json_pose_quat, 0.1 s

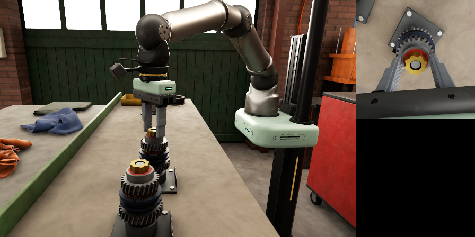R 527 478 148, 0 0 -100, 58 -82 0, 44. Base. Camera 519 1034 328, -9 -96 -27, -100 9 2
{"arm": {"position": [0.527, 0.478, 0.148], "rotation": [0.000, -0.953, -0.304, -0.001], "gripper": 0.044}, "base": [0.000, 0.000, 0.000]}

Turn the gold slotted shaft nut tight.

{"arm": {"position": [0.526, 0.478, 0.147], "gripper": 0.021}}
